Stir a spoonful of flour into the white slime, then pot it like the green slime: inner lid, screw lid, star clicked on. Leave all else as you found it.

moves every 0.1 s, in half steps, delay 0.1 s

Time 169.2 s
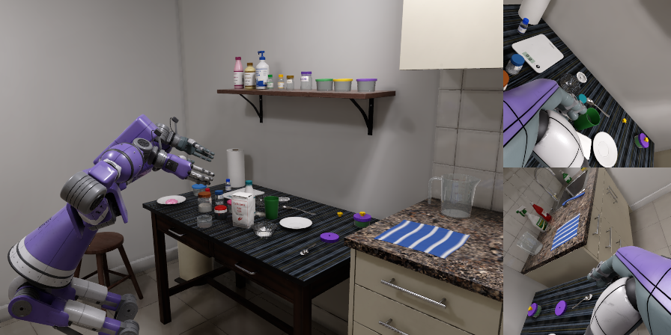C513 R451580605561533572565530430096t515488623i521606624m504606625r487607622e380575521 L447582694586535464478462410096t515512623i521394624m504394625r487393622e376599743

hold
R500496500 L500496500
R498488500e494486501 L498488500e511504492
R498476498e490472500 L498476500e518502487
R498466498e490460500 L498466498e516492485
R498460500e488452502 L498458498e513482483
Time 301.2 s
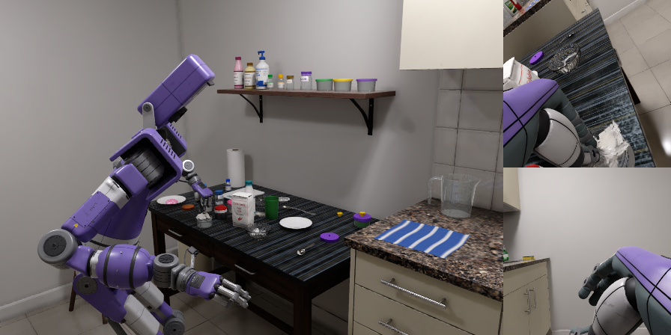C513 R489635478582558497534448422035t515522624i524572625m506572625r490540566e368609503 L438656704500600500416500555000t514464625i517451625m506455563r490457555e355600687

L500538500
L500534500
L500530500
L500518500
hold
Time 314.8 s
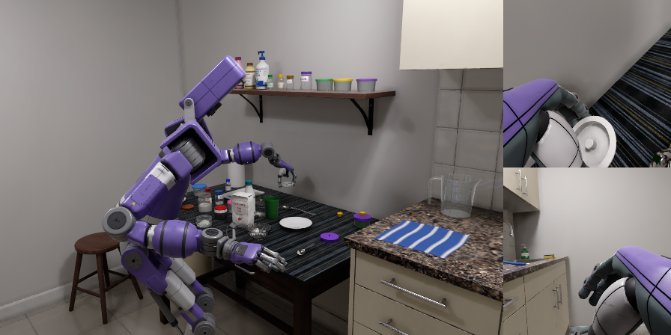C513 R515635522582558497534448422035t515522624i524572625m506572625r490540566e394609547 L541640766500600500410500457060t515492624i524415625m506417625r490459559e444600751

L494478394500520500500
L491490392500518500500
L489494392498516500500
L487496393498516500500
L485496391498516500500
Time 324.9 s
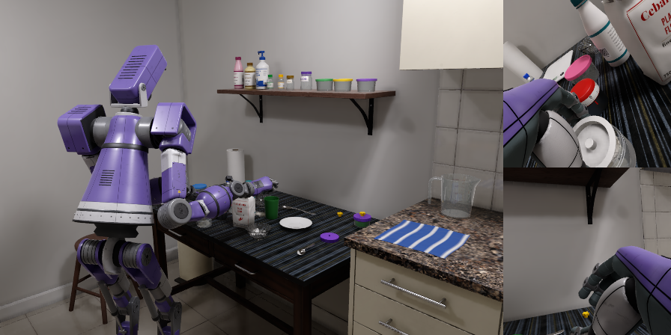C513 R513623678531557576585447506035t515522624i524572625m506572625r490540566e429615584 L437659703503599516447515417060t515492624i523415625m506417625r490459559e346624672

L500508498e495498509
hold
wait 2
L498502500t501497500i500502500m500501500
L498500500t501500500i500501500m500501500
Lt500501500i500499500m500499500
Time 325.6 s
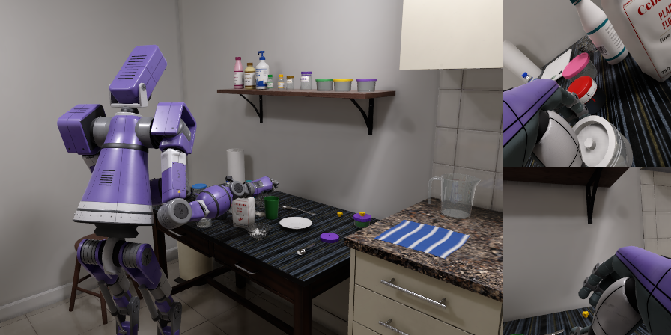C513 R513623678531558576585447506035t515522624i524572625m506572625r490540566e429615584 L437660703503599516447515417061t515491624i523415625m506417625r490459559e346623674

L500500500t500502500i500498500m500498500
Lt500502500i500497500m500497500
Lt500503500i500497500m500497500
Lt500508500i500492500m500491500r500501502
L500496500t500509500i500492500m500490500r500501504
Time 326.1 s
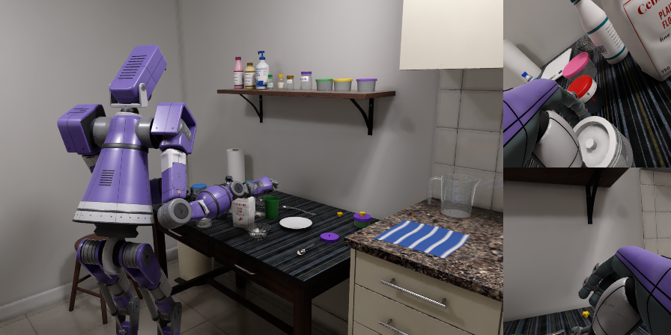C513 R513623678531557576585447506035t515522624i524572625m506572625r490540566e429615584 L437660703503599516447515417068t515495624i524411625m506413625r490459559e346623674

L498482500498500500500r500501505
L496468501494500501500t500503500r500500504
L492466499486500502500
L490470500480500503500
L490476502482500503500r500500501
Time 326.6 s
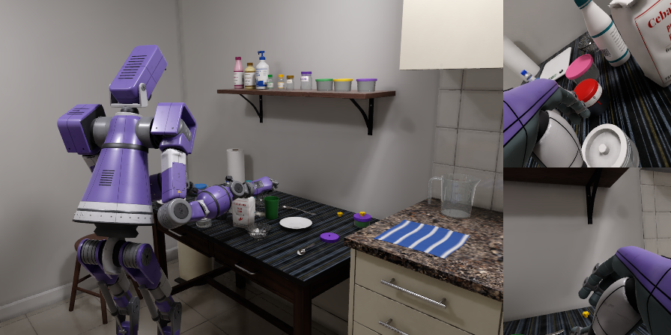C513 R513623678531557576585447506035t515522624i524572625m506572625r490540566e429615584 L435654702502600508447508416084t515503624i524404625m506404625r490460565e346623675

L492484501487500504500
L496492501
hold
L500500500
hold
R504502499t500497500i500503500m500503500 L500498500
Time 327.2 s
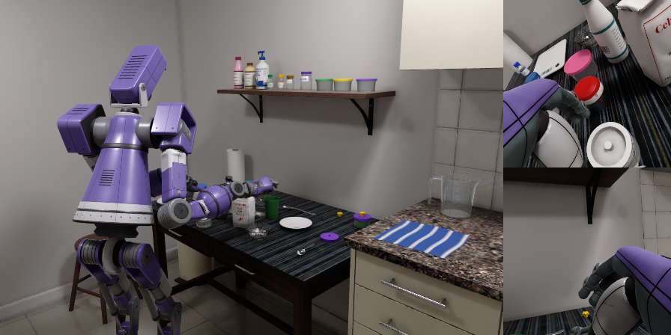C513 R513623678531557576585447506035t515522624i524572625m506572625r490540566e429615584 L434651702500600500447500415084t515503624i524404625m506404625r490460566e347622676

R519510491493502505500t500491500i500509500m500509500 L500486500e499492520
R540518483485506509500t500486500i500514500m500514500 L500474500e500486535
R562530473478510514500t500483500i500516500m500516500 L500472500e502488526
R577540464472512517500t500482500i500517500m500517500 L500478500498500500500
R587544461469512520500t500485500i500514500m500515500 L500486500
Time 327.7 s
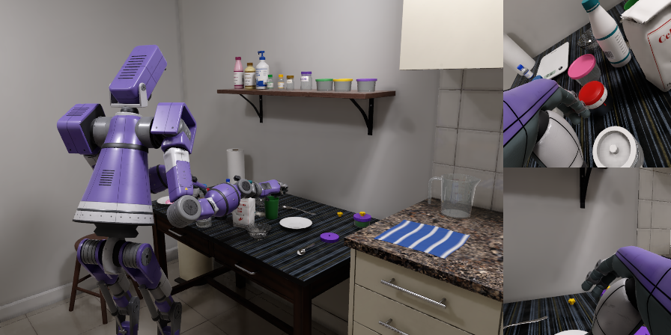C513 R523629674529569566589455507068t515505624i524589626m506588626r490540566e437612582 L434646702500600500447500415084t515503624i524404625m506404625r490460566e348620681

R589544460467512520500
R587544463467514520500
R589544462467514520500
R587544463469512520500e589454521
R589546460467514520500e589450531
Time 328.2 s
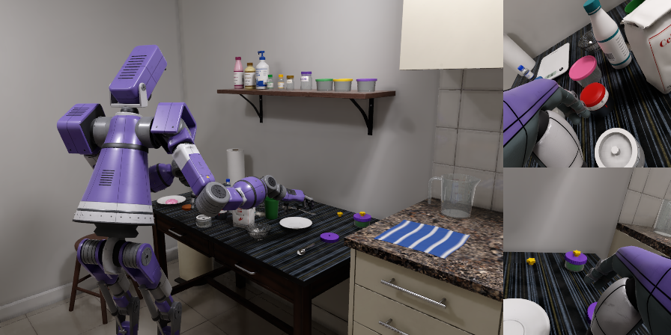C513 R547642662520590540597475507092t515493624i524600626m506601626r490540566e462602582 L434645702500600500447500415084t515503624i524404625m506404625r490460566e348620681

R587546463467514520500e585454544
R587544465469512518500e579458557
R587544463469512518500
R579538466471512517500
R562530473478510512500
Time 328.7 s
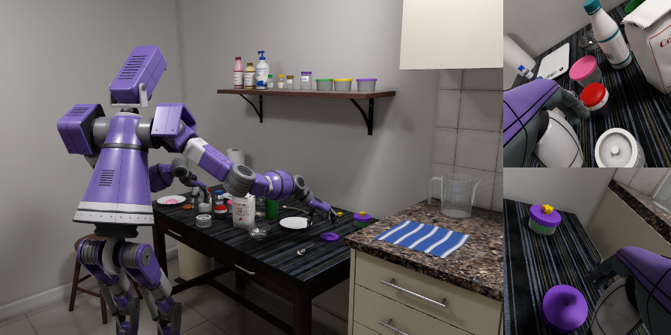C513 R570655650505599510600495500092t515493624i524600626m506601626r490540566e485589596 L434645702500600500447500415084t515503624i524404625m506404625r490460566e348620681

R543520480485506507500
R520512488490504504500
hold
hold
hold
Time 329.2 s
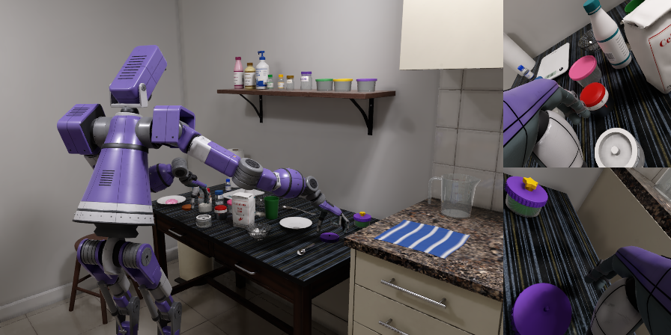C513 R578658646500600500600500496092t515493624i524600626m506601626r490540566e492587609 L434645702500600500447500415084t515503624i524404625m506404625r490460566e348620681

hold
R499512518
R500524536
R499532543
R499536539
R498534525
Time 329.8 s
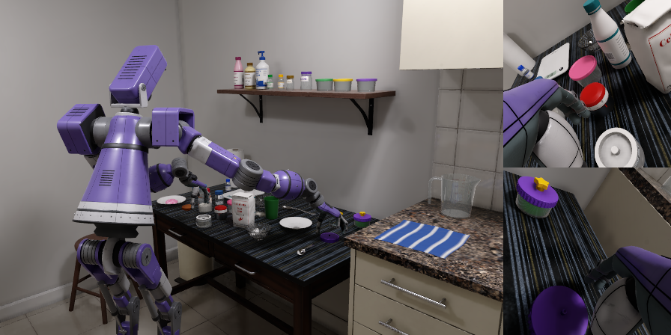C513 R577663653500600500600500496092t515493624i524600626m506601626r490540566e492590616 L434645702500600500447500415084t515503624i524404625m506404625r490460566e348620681

R498530513
R498518502
R500506500
hold
hold
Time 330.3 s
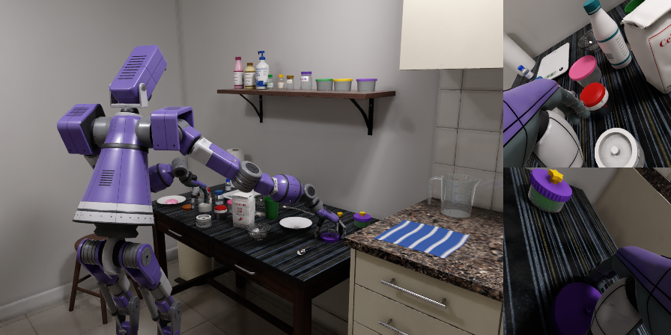C513 R577669656500600500600500496091t515494624i524599626m506600626r490540566e491593623 L434645702500600500447500415084t515503624i524404625m506404625r490460566e348620681

Rt500504500i500498500m500498500
Rt500506500i500496500m500496500
Ri500496500m500496500
Rt500505500i500496500m500496500
Rt500505500i500496500m500495500
Rt500506500i500496500
Rt500505500i500496500m500495500
Rt499500500i500501500m500495500
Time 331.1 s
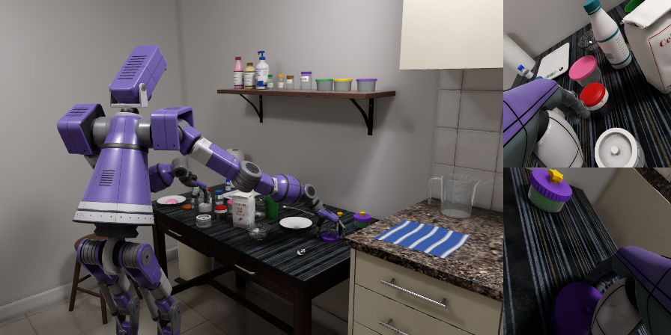C513 R577669656500600500600500496075t515503624i524593626m506593626r490540566e491593623 L434645702500600500447500415084t515503624i524404625m506404625r490460566e348620681

Rt500505500i500499500m500499500
Rt500514500i499495500m500496499r500500498
Rt501522499i499491500m500492499r500500497
Rt501522499i499490501m500490499
Rt501523499i499488501m500488500r500500497
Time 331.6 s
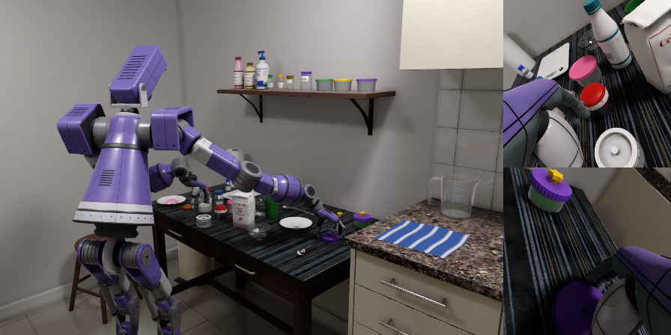C513 R577669656500600500600500496073t515505624i524593625m506592625r490540564e491593623 L434645702500600500447500415084t515503624i524404625m506404625r490460566e348620681

Rr500500497
Rm500488499
Rr500500497
hold
hold
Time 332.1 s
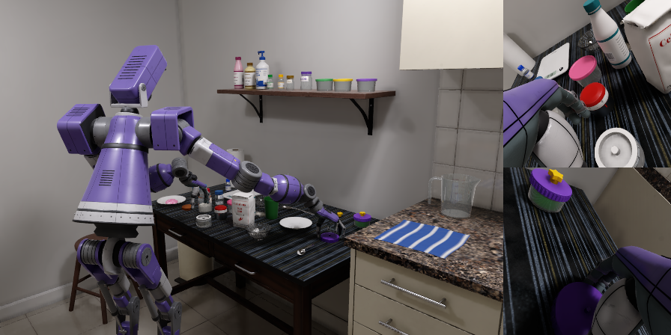C513 R577669656500600500600500496072t515505624i524592626m506592625r490540559e491593623 L434645702500600500447500415084t515503624i524404625m506404625r490460566e348620681

Rr500501498
Re491512508
Re486520511
Rr500501499e488520510
R502492500 L492500503502496498500
R502468500e495504483 L474494517503488491500
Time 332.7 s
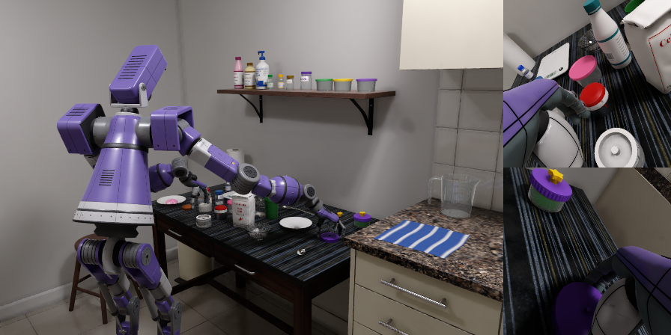C513 R577669656500600500600500496072t515505624i524592626m506592625r490542557e489596625 L434645702500600500447500415084t515503624i524404625m506404625r490460566e348620681

R496444503500492500500r500501499 L452490529504478485500
R486428513500474500500 L428488543506468479500
R479416522500456500500 L415486549510462474500e416512482
R474414527500446500500 L412486552510458474500e415508480
R473410533500440500500 L408486555510456474500e418504474
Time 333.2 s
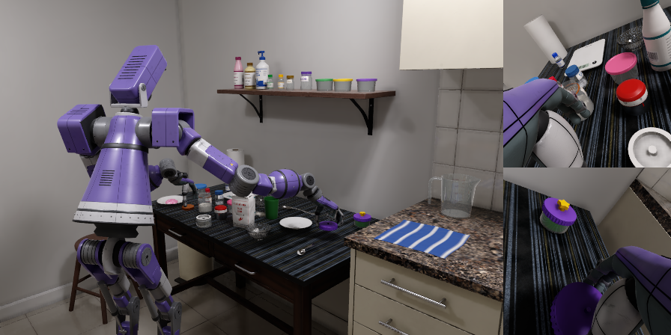C513 R575654658500600500599500513072t515505624i524592626m506592625r490543556e489594614 L420642711515599506468511406084t515503624i524404625m506404625r490460566e333623678

R471410533500436502500 L406486555509456472500e422502469
R469412534500436502500 L408484555509456472500e427500468
R463418535500438502500 L408486555510456474500e436496469
R459426535500438502500 L410486554510458474500e444494469
R456436536500438502500 L414488552510458474500e452494468
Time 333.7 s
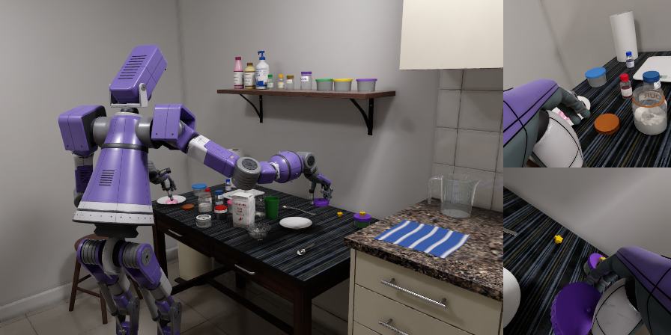C513 R566630667501600499576500565072t515505624i524592626m506592625r490543556e492584604 L395638727534591525513522403084t515503624i524404625m506404625r490460566e313623671

R450446537502438502500 L414488552509458472500e460494470
R442452540502438502500 L410486554509456472500e465492472
R436462542500440502500 L412486552508458474500e476494476
R429470545500438502500 L414486553510456474500e482496479
R421480546500438502500 L414488553510456474500e491498483
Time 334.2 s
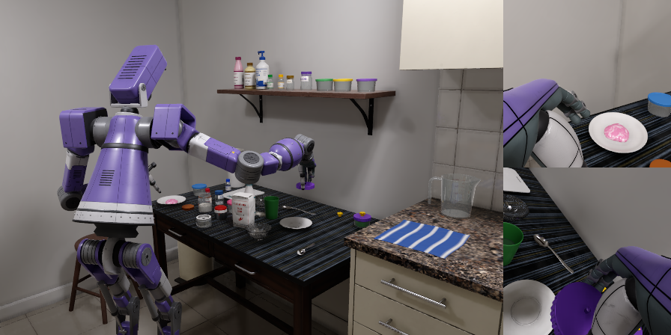C513 R552616678501600500527500596072t515505624i524592626m506592625r490543556e494579605 L371633742542578547555520419084t515503624i524404625m506404625r490460566e301621663

R417488549500438502500 L414486553510458474500e498500486
R413494548500438502500 L415486551509458472500e503504493
R409496546500438502500 L419488549508458474500e508506499
R404498545500438502500 L429490545506462479500e513506504
R404498543500440502500 L447492534505472483500
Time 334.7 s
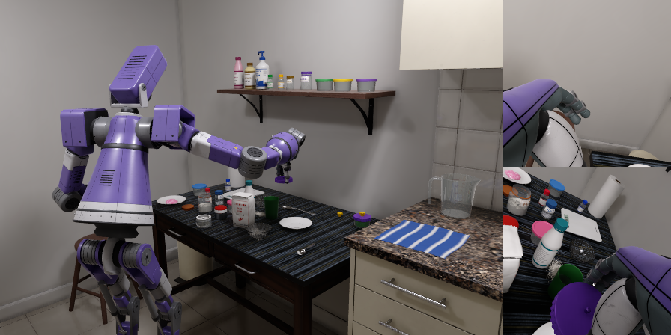C513 R529612690500600500469501595072t515505624i524592626m506592625r490543556e497575610 L348629758537563569585507448084t515503624i524404625m506404625r490460566e300621660

R404500541500440502500 L467496520504482489500
R401500539500438502500 L485498509
R399502536500438502500e509494549
R396504534500438502500
R394506535502438502500
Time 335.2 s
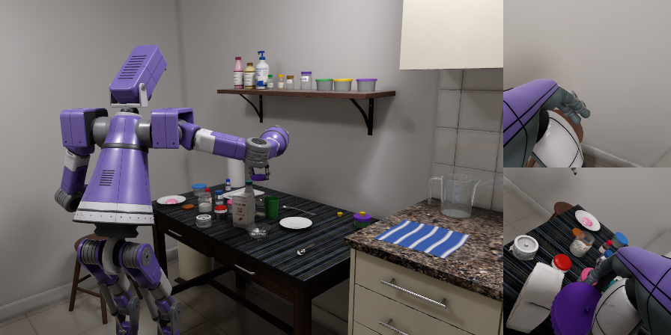C513 R502612701500600499422501563072t515505624i524592626m506592625r490543556e501569620 L339628763531557576592500462084t515503624i524404625m506404625r490460566e302622661

R398506532502440500500
R399512528500442500500
R403518525500440502500
R410524522500440502500
R412530519500440500500e472522574
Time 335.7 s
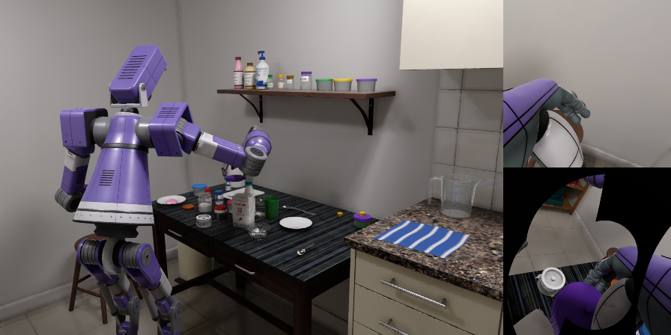C513 R474615709500600500400500509072t515505624i524592626m506592625r490543556e496583640 L340628763531558576592500462084t515503624i524404625m506404625r490460566e303622661

R418538516500440500500e479502567
R425544511498440500500e477500565
R431552510498438500500e472500564
R434560507500438502500e470502560
R440564504500440502500e465502557
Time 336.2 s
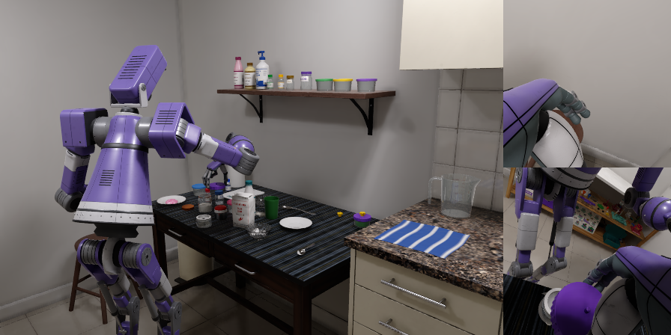C513 R452626713500600500412500452072t515505624i524592626m506592625r490543556e489585659 L340628763531558576592500462084t515503624i524404625m506404625r490460566e303622661

R441568502500440500500e461504557
R444568504502440500500e457506556
R445568501500442500500e450514551
R454556502500450500500e453508545 L500498502
R465544500500462500500e463502535
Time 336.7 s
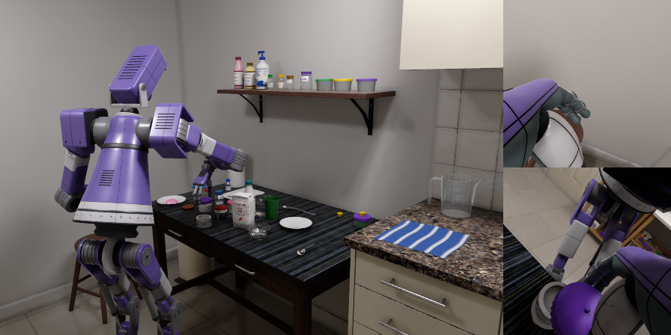C513 R436645714500600500452500412072t515505624i524592626m506592625r490543556e477587675 L340628763531557576592500461084t515503624i524404625m506404625r490460566e303622661

R478528500500476500500e475502521
R490512502502490500500
hold
hold
R504502487497500494500
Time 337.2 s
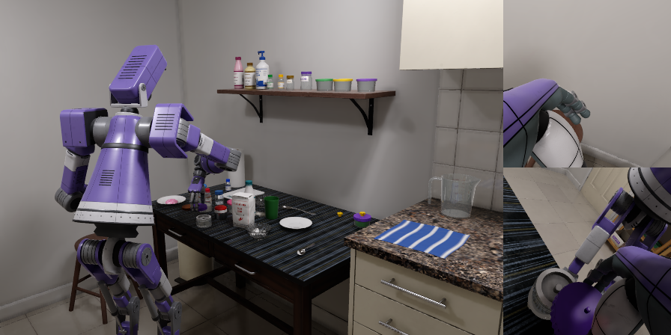C513 R431651715500600500470500404072t515505624i524592626m506592625r490543556e471588680 L340628763532557576592500461084t515503624i524404625m506404625r490460566e303622661

R509506472496500487500
R514508463495500481500e511494496
R515508459492500477500e510486500
R511512470493502483500e504492501
R507516483496500490500
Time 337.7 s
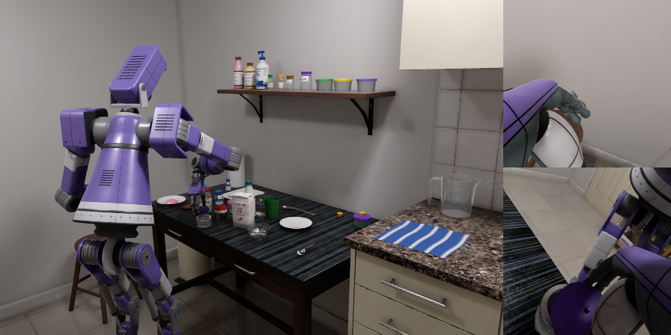C513 R434653707514599496471500404072t515505624i524592626m506592625r490543556e473587679 L340628763532557576592500461084t515503624i524404625m506404625r490460566e303622661

R505518491
R506516497
R510510498
R511504496500500502500
R510502496503502508500
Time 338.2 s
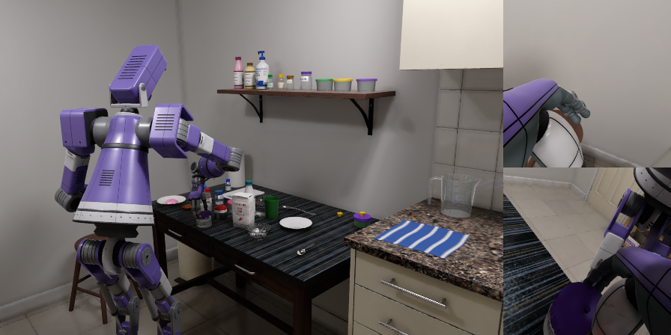C513 R436657704518598494471500404072t515505624i524592626m506592625r490543556e473588678 L340628763532557576592500461084t515503624i524404625m506404625r490460566e303622661

R506504497504500513500
R506506497505500517500
R504508499505500519500
R504512501505500517500
R504516499504500511500
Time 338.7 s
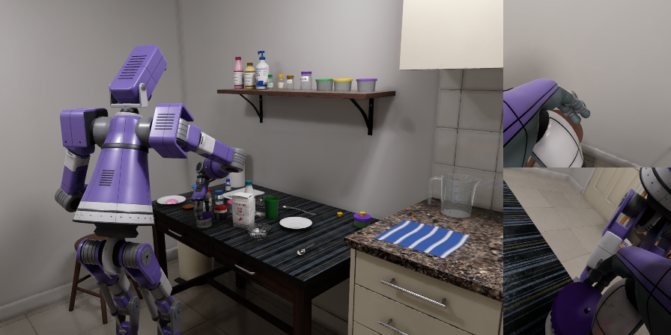C513 R438658704506600498470500405072t515505624i524592626m506592625r490543556e478588674 L340628763532557576592500461084t515503624i524404625m506404625r490460566e303622661

R502510498503500506500
hold
R500506500 L500500500
hold
R500506500500504500500t502527497i499487500m500487499
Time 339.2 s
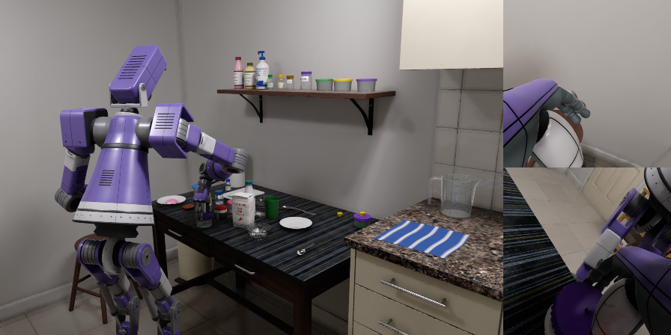C513 R438660704500600500470500405072t515505624i524592626m506591625r490543556e479588672 L340628763532557576592500461084t515503624i524404625m506404625r490460566e303622661

R500508500500520500500t502536494i499482499m500483498
R500508500500538500500t503537494m500482498
R500508500500554498500t503537494i498481500
R500510498500570500500
R500510498500584500500
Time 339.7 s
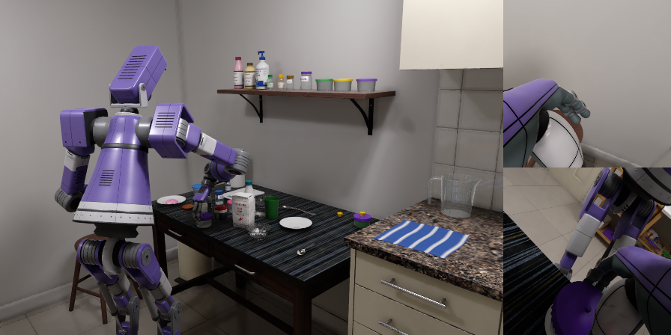C513 R438660704500600500442500419071t515506624i524592625m506592625r490543556e481589668 L340628763532557576592500461084t515503624i524404625m506404625r490460566e303622661

R502510500500596500500
R502510500500600500500
R502512500500600498500
R502512500500600498500
R504512499500602500500
